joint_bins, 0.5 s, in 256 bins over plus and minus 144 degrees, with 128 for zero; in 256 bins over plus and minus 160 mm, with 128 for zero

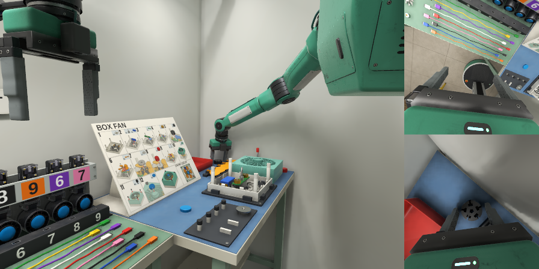R joints 37 60 -55 42 76 -51 32, 533 -785 18, 15 -19 -97, -79 -61 0, 64. L joints 67 48 -64 114 79 -103 61, 529 228 322, 0 0 -100, 0 -100 0, 110. Torso joints 792. Base. Camera 228 511 336, 29 -95 -13, -96 -30 1

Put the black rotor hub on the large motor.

128 128 128 128 128 128 128 37 128 128 128 128 128 128 128 255 128 128 128 128
